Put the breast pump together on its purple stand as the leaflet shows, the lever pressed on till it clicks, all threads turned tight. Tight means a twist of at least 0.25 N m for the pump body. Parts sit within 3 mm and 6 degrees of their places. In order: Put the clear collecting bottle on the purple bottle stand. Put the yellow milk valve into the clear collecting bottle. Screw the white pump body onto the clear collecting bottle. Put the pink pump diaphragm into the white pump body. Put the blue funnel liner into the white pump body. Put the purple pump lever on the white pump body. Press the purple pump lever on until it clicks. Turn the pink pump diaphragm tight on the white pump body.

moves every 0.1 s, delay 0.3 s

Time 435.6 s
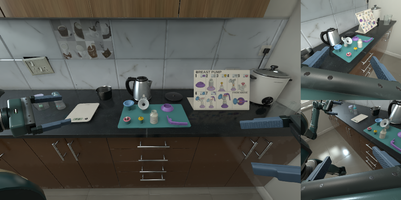C532 R555556291420546538543499590110e623589228 L426566336569525568559535427110e397604245 E517531

hold
R500497500 L500497500
R500490500e500491500 L500490500e500491500
R500483500e500483499 L500483500e501483499
R500481500e499480498 L500481500e501479499
R500486500e500485499 L500486500e501485499
R500493500 L500493500e500492500
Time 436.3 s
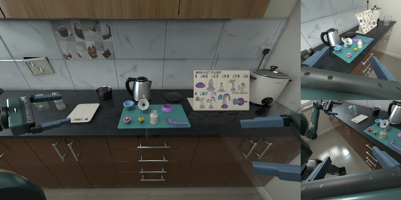C532 R555556291420546538543499590110e623590229 L426565336569525568559535427110e397605246 E517531

hold
hold
hold
hold
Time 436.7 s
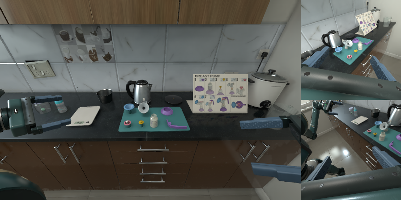C532 R555557291420546538543499590110e623589228 L426566336569525568559535427110e397604245 E517531

hold
L501500501501500501500
L503501503502501504500
L506503505503503507500
L509505506504504509500
L511506507505504512500
L513508509507505515500
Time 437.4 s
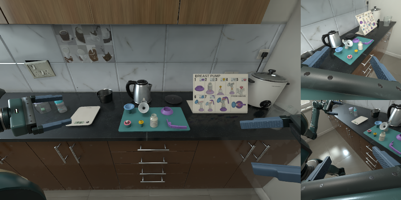C532 R555556291420546538543499590110e623589228 L426566336569525568558537428110e397604246 E517531

L515509510508507518500e490489507
L517511511509509520500e488487508
L518514511511510523500
L519516510512512525500
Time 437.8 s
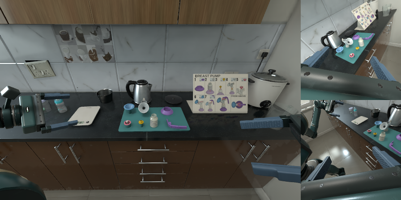C532 R555556291420546538543499590110e623589228 L431569340568533565543554428110e393601249 E517531

L520516511513513527500
L515512516514509526500
L509504523516503525500
L506497527519500524500
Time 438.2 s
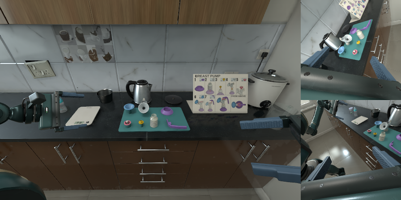C532 R555557291420546538543499590110e623589228 L438574344566544561515572433110e390597253 E517531

L506492527521500525500
L506489526522501526500
L508484525524503527500e494482519
L510480522526504528500e495482518
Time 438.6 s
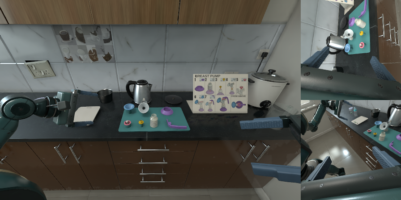C532 R555557291420546538543499590110e623589228 L443577352553551568480585451110e385590259 E517531

L513477519527505530500e494478517
L517474515528506531500e493475516
L518466511530506526500e495476513
L518455507531505517500e496481510
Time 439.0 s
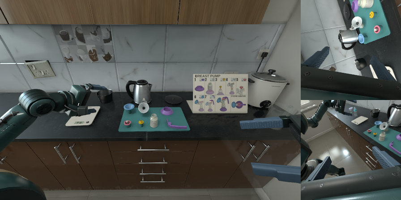C532 R555556291420546538543499590110e623589228 L447570364536541584441579486110e382579269 E517531

L521444505535508515500e500489511
L527439504541512520500e504499513
L533443499546514526500
L538451491547515531500
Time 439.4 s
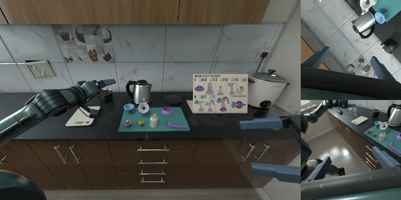C532 R555557291420546538543499590110e623589228 L454558368533518593419556518110e380572273 E517531

L545462478547515532500
L553473461544518529500
L557487448540520527500
L556501442537521528500e504494512
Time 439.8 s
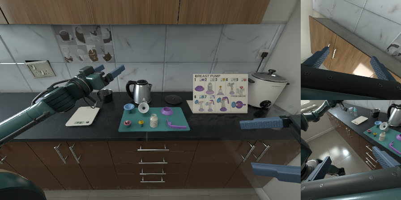C532 R555557291420546538543499590110e623589228 L469533366556474579418493556110e383572280 E517531

L551515443536520530500e505493513
L544529447534519532500e505496512
L535540453532517533500e507497512
L526548461530515534500e506496511
